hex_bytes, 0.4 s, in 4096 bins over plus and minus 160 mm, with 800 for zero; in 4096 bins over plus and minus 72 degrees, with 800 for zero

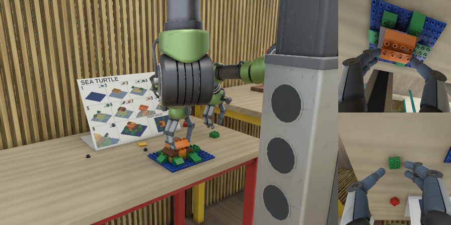R 194 374 1153, 0 100 0, -75 0 -66, 41, tips 0 -30 145, 12 29 147, -12 29 147. L 35 364 920, 0 100 -1, 71 0 70, 63, tips 0 40 145, 12 -35 147, -12 -45 146. Base. Camera 438, 0 27 96, 100 1 0

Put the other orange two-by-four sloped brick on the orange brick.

800800800800800800AB48008008008008008008008008008048048228008008009F3800800800800800800800800800800800800
